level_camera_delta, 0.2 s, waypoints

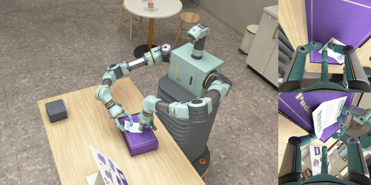R -26 1213 1043, 59 67 -46, 53 -74 -41, 45, tips 0 -30 147, 26 15 147, -26 15 146. L 73 1233 1072, -11 98 18, -48 10 -87, 18, tips 0 17 147, 15 -9 146, -14 -8 147. Base. Camera 2127, 3 67 74, 100 -4 0

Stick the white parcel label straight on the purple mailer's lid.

R504502512500510500500t500500500i500500500m500499500 L500501500500500500502t500503501i500499500m500500500 B500500500
